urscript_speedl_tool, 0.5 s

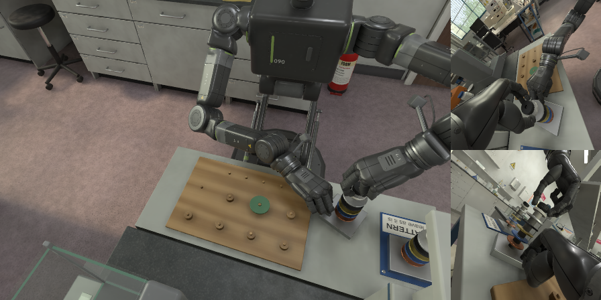R 230 689 327, 38 77 -51, 47 -63 -62, 0, tips 21 44 80, 17 48 124, 6 43 74, -10 40 66, -22 39 60. L 277 561 323, 1 100 0, 100 -1 7, 34, tips 16 -22 124, 24 -72 126, 6 -71 125, -10 -41 57, -22 -41 51. Base. Camera 1513, -4 78 62, 100 5 0

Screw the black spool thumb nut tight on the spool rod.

speedl(in_tool([0.000, 0.000, -0.001, 0.00, 0.00, 0.00]), a=5) # right
rq_move(255) # right
set_thumb([0.000, 0.000, 0.000]) # right
set_index([0.000, 0.000, 0.000]) # right
set_middle([0.000, 0.000, 0.000]) # right
set_ring([0.000, 0.000, 0.000]) # right
set_little([0.000, 0.000, 0.000]) # right
speedl(in_tool([0.001, -0.002, -0.001, 0.00, 0.02, -1.78]), a=5) # left
rq_move(155) # left
set_thumb([-0.002, 0.003, 0.000]) # left
set_index([0.000, 0.000, 0.000]) # left
set_middle([0.002, 0.000, 0.000]) # left
set_ring([0.000, 0.001, 0.011]) # left
set_little([0.001, 0.003, 0.012]) # left
set_base([0.000, 0.000, 0.000])
